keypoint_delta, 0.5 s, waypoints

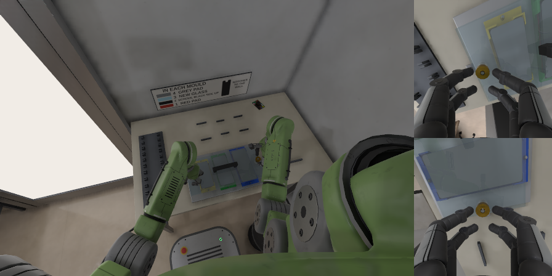R 264 786 378, 0 100 0, -7 0 100, 32, tips 18 -24 146, 18 24 146, -18 18 145, -18 -17 145. L -77 785 275, 0 100 0, 99 0 -13, 33, tips 18 24 146, 18 -25 147, -18 -19 145, -18 18 145. Base. Head -15 58. Camera 837, 0 85 53, 100 0 0

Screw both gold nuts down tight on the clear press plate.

R487500516551500535450501465t500499500i500500500m500506502r500494501 L519500510474501557523501443t500501500i500500500m500494501r500505501 B500500500
